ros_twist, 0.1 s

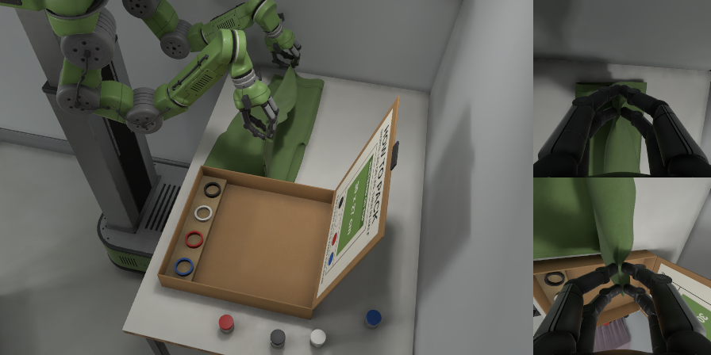R 481 -133 209, 40 -17 -90, 92 10 38, 1, tips 18 -12 146, 18 5 147, -18 8 148, -18 -8 148. L 473 276 108, 36 25 -90, 93 -1 37, 0, tips 18 3 148, 18 -7 149, -18 -14 145, -18 4 146. Base. Camera 690 -1018 1220, -14 58 -80, 97 23 0

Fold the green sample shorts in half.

right_twist: {linear: {x: -0.012, y: 0.000, z: 0.006}, angular: {x: 0.00, y: 0.00, z: 0.00}}
right_gripper: {position: 0.000}
right_thumb: {thumb_x: 0.000, thumb_y: 0.000, thumb_z: 0.000}
right_index: {index_x: 0.000, index_y: 0.000, index_z: 0.000}
right_middle: {middle_x: 0.000, middle_y: 0.000, middle_z: 0.000}
right_ring: {ring_x: 0.000, ring_y: 0.000, ring_z: 0.000}
left_twist: {linear: {x: -0.011, y: 0.000, z: 0.006}, angular: {x: 0.00, y: 0.00, z: 0.00}}
left_gripper: {position: 0.000}
left_thumb: {thumb_x: 0.000, thumb_y: 0.000, thumb_z: 0.000}
left_index: {index_x: 0.000, index_y: 0.000, index_z: 0.000}
left_middle: {middle_x: 0.000, middle_y: 0.000, middle_z: 0.000}
left_ring: {ring_x: 0.000, ring_y: 0.000, ring_z: 0.000}
cmd_vel: {linear: {x: 0.000, y: 0.000}, angular: {z: 0.00}}
